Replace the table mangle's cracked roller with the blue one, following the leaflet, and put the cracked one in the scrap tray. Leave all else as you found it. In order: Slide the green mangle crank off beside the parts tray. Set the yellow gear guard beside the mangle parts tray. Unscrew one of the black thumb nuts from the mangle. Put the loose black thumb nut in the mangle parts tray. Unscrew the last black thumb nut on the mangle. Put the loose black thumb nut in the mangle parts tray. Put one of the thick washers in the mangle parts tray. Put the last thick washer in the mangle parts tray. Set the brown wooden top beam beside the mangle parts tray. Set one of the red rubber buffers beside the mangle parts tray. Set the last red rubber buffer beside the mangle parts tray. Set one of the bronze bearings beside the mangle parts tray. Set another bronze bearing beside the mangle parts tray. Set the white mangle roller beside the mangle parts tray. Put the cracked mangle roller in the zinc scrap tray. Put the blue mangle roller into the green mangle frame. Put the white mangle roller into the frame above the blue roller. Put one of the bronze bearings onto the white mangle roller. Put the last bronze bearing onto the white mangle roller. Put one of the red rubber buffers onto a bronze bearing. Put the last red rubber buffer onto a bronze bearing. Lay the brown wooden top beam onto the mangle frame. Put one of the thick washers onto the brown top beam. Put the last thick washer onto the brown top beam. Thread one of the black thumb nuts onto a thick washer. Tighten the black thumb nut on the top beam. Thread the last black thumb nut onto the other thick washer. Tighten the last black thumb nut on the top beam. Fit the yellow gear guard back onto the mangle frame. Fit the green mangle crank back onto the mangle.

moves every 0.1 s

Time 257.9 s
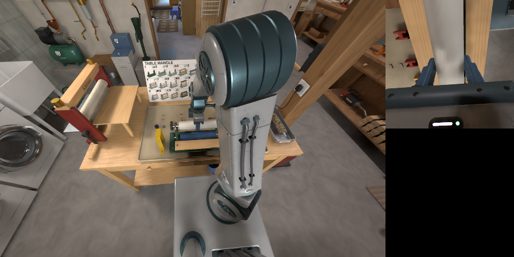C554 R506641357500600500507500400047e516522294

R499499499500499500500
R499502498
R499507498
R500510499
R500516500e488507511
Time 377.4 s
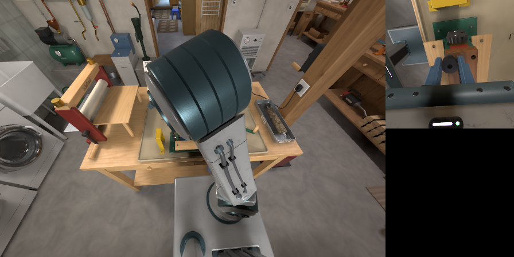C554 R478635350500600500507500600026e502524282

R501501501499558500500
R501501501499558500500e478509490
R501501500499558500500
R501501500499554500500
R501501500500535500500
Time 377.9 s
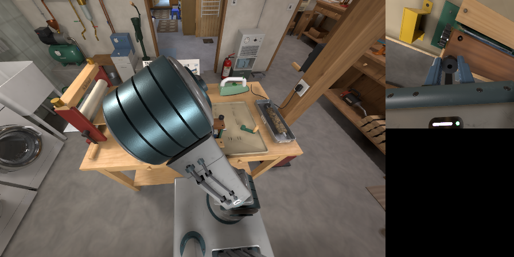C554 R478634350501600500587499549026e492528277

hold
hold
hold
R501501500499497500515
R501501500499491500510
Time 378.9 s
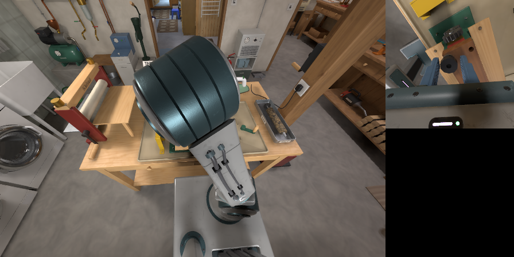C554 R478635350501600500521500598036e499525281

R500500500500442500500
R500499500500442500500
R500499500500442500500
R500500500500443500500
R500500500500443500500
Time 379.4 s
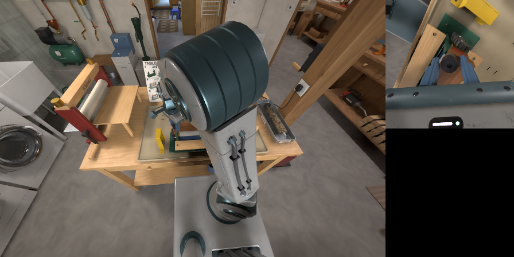C554 R478635350501600500426501568036e506523285

R500500500499442500500e506498505
R501500500499442500500
R500500500500442500500
R500500500500442500500
R500499500500442500500
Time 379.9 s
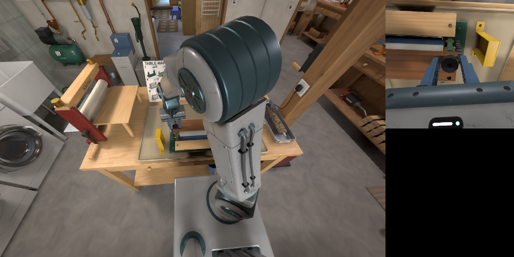C554 R478635350501600500405501470036e510522288

R500500500500442500500
R500500500500442500500
R501500500500442500500
R501500500500442500500
R500500500500442500500e502500501
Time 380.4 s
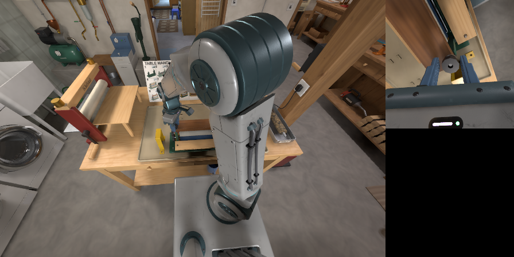C554 R478635350501600500479500402036e513522290

R500500500500442500500
R499500500500442500500
R501500500500443500500
R501499500500442500500
R500499500500442500500
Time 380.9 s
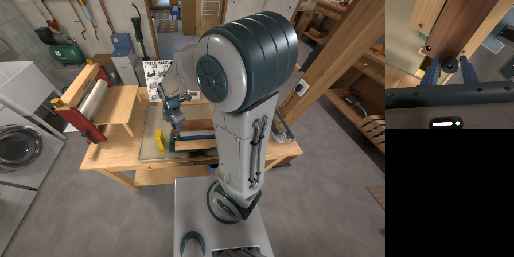C554 R478635350501600500574499433036e515522292

R500500500500446500500
R500500500500465500500
hold
hold
hold
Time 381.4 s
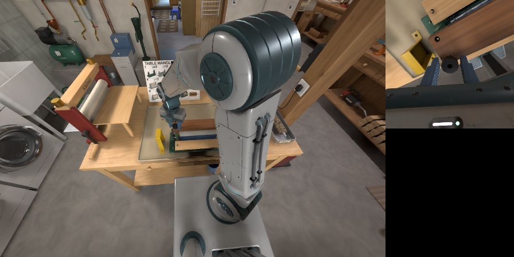C554 R478635350501600500595499468036e517522292

R501500500500503500463
R501500500500509500500
R500500500500528500500
R500500500500547500500
R500500500500556500500
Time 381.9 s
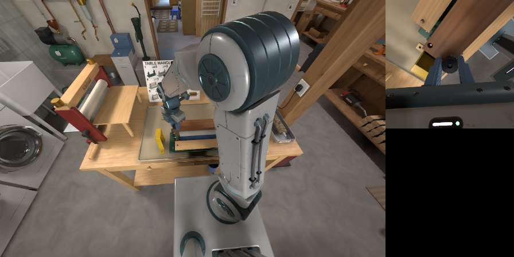C554 R478635350501600500569499428026e516522292

R500500500500558500500e493500495
R500500500500558500500
R499500501500558500500
R499500501500558500500
R499500501500558500500
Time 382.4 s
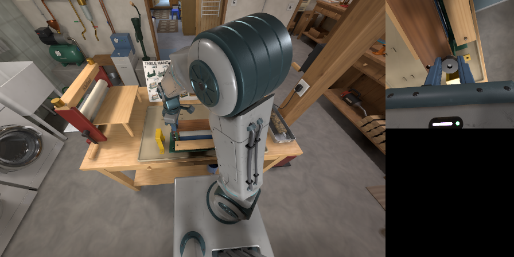C554 R478635350501600499472500404026e513522290

R499500501500558500500
R499501502500558500500
R499501502500558500500e491501495
R499501502500558500500
R500501502500558500500
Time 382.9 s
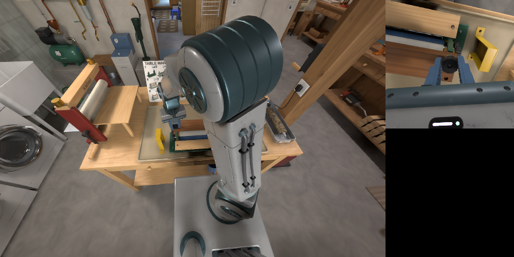C554 R478635350500600500403500476026e510522288

R500501502500558500500
R500501502500558500500
R500501502500558500500
R500501502500558500500e488503495
R501501502500558500500
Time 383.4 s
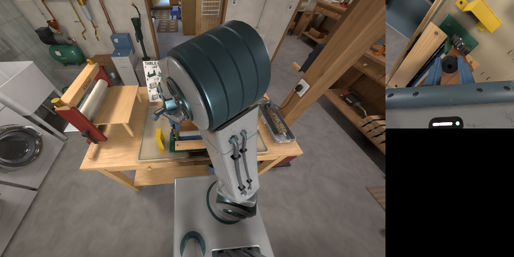C554 R478635350500600500430500572026e507523286

R501501502500558500500
R501501502499558500500
R501501501499558500500
R501501501499558500500e482506492
R501501501499558500500
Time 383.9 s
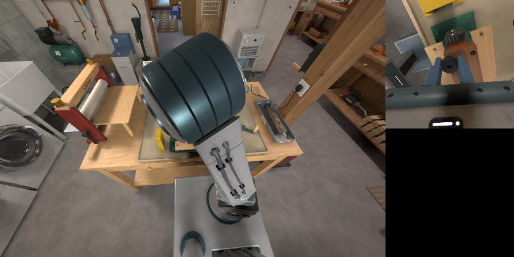C554 R478635350500600500527500596026e500524282

R501501501499558500500
R501501500499558500500
R501501500499555500500
R501501500499535500500
R501501500500514500500
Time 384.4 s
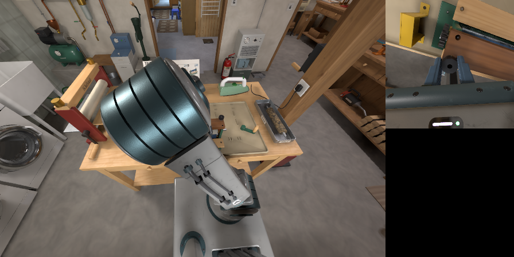C554 R478635350501600500589499545026e491528277

hold
hold
R501501500499496500515
R501501500499490500510
R500501500500472500500
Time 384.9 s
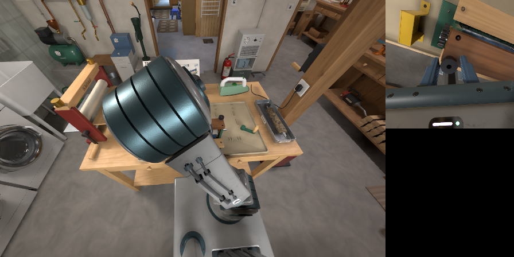C554 R478635350501600499585500553036e491528278

R500500500501454500500
R501499500500444500500
R500499500500442500500
R500500500500442500500
R500500500500442500500
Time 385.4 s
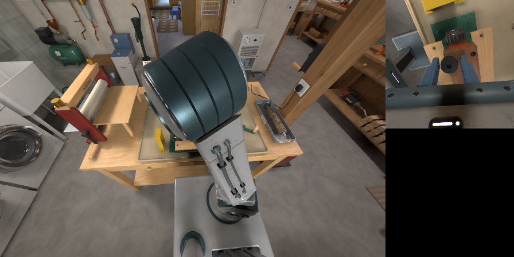C554 R478635350501600500500500600036e501524283

R500500500500442500500
R500500500500442501500e510497506
R500500500500442500500
R500499500500442500500
R500499501500443500500
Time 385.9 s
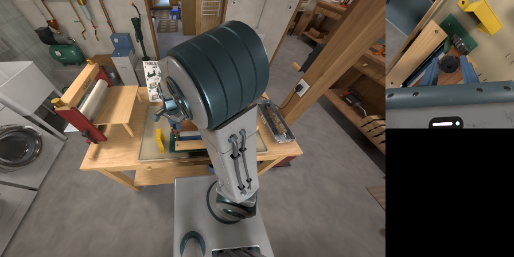C554 R478635350501600500414500550036e507523286

R501500500500443500500
R500500500500442500500
R500500500500442500500
R500499500500442500500
R501500500500442500500
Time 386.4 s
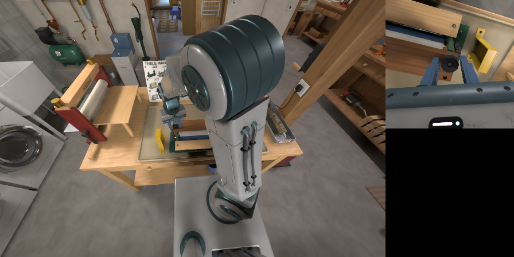C554 R478635350500600500413500450036e511522289

R501500500500442500500
R500500500500442499500
R500500500500442499500e502500501
R500500500500442500500
R500500500500442500500
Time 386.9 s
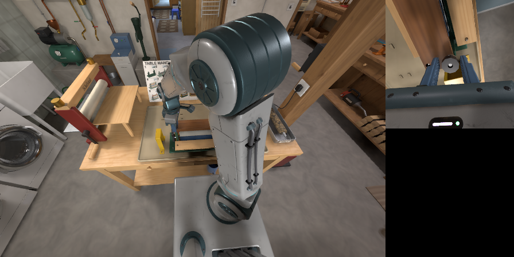C554 R478635350501600500500500400036e513522290

R501500500500442500500
R500500500500442500500
R500500500500442500500
R500499500500443500500
R501499500500446500500
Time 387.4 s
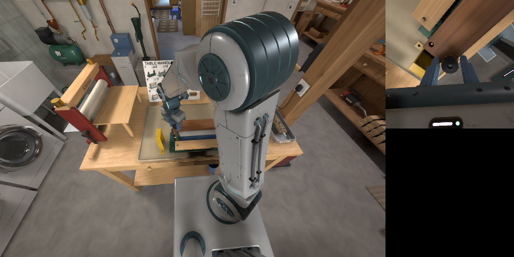C554 R478635350501600500586499449036e516522292

R500500500500465500500
hold
R500500500500498500500
hold
hold
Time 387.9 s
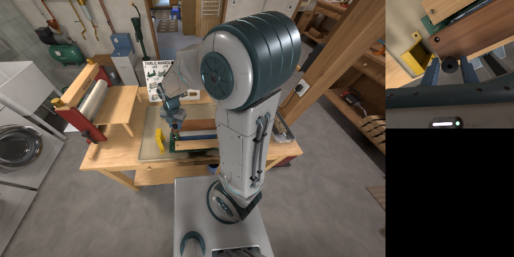C554 R478635350501600500595499468036e517522293

hold
hold
R500500500500503500463
R500500500500510500500
R500500500500528500500
R500500500500546500500
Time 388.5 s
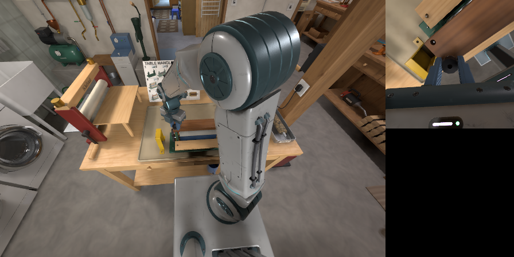C554 R478635350501600500583499444026e517522293

R500500500500556500500e493500495
R500500500500558500500
R499500500500558500500
R499500501500558500500
R499500501500558500500
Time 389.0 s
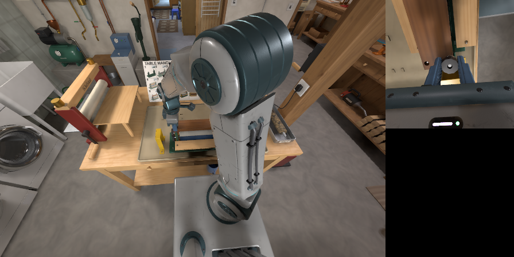C554 R478635350501600500493500400026e514522291

R499500501500558500500
R499500501500558500500
R499500502500558500500e492501495
R499500502500558500500
R499500502500558500500
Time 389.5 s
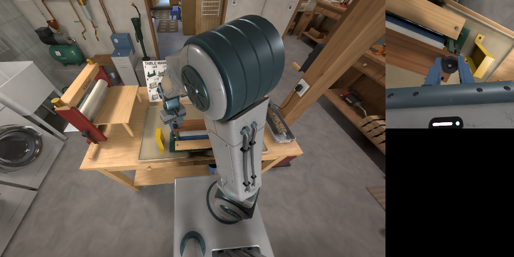C554 R478635350501600499410500456026e511522289

R500500502500558500500
R500501502500558500500
R500501502500558499500
R500501502500558499500e488502494
R500501502500558499500
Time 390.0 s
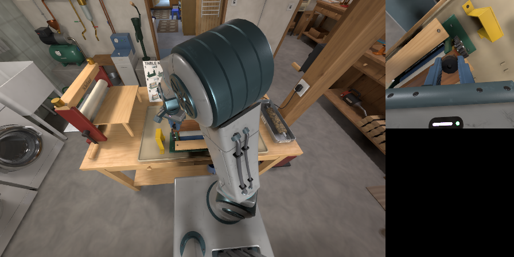C554 R478635350500600500417500556026e508523287

R501501502500558499500
R501501502500558499500
R501501502500558500500
R501501501499558500500e484505492
R501501501499558500500
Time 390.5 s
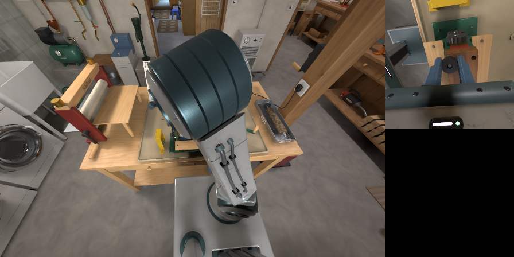C554 R478635350500600500506500600026e502524283

R501501501499558500500
R501501501499558500500
R501501500499558500500
R501501500499555500500
R501501500499535500500
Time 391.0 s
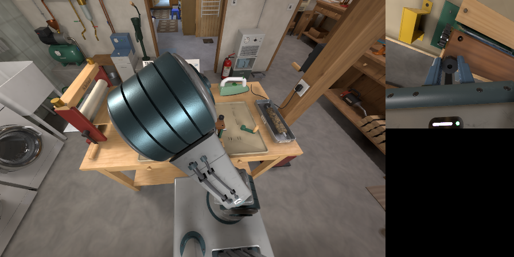C554 R478635350501600500587499548026e493527278

R501501500499514500500
hold
hold
R501501500500493500514
R501501500500485500510
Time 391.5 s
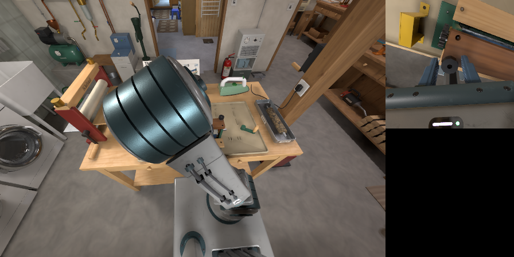C554 R478635350501600500587499549039e492528278

R500501500499468500500
R500500500499452500500
R500499500500443500500
R501499500500442500500e516494508
R500500500500442500500
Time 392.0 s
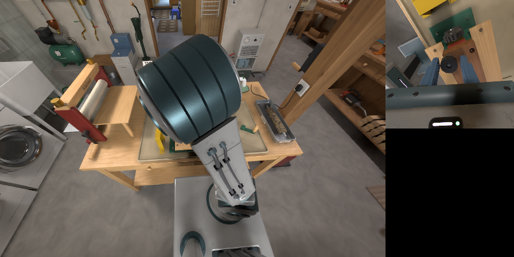C554 R478635350501600500516500599036e499525282

R500500500500442500500
R500500500500442501500
R501499500500443501500
R500500500500443500500
R500500500500442500500
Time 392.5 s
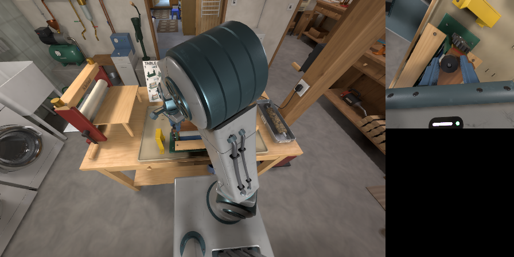C554 R478636350501600500423501564036e506523286

R500500500500442500500
R501499500500442500500
R500500500500442500500
R500500500500442500500e504499503
R500500500500442500500
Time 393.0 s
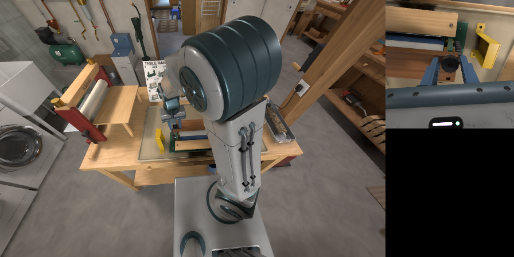C554 R478636350501600500406500465036e510522288

R500500500500442500500
R501500500500442500500
R501499500500442500500
R500499500500442500500
R500500500500442500500
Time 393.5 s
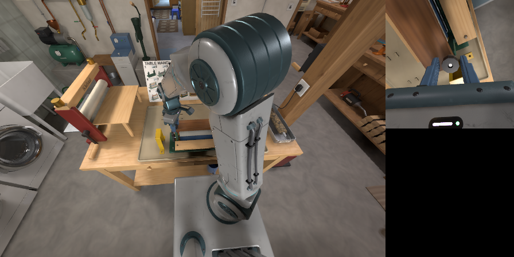C554 R478635350501600500484500401036e513522291

R500500500500442500500
R500500500500446500500
R500500500500466500500
R500500500500487500500
hold
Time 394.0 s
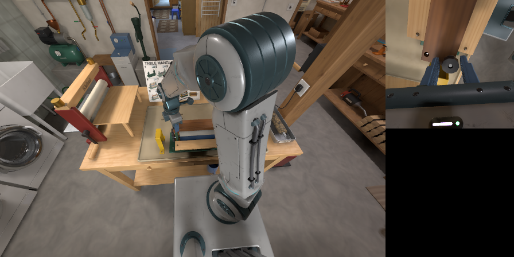C554 R478635350501600499545499410036e515522292

hold
R500500500500505500463
R500500500500512500500
R500500501501523500500
R500500501501534500500e494500495
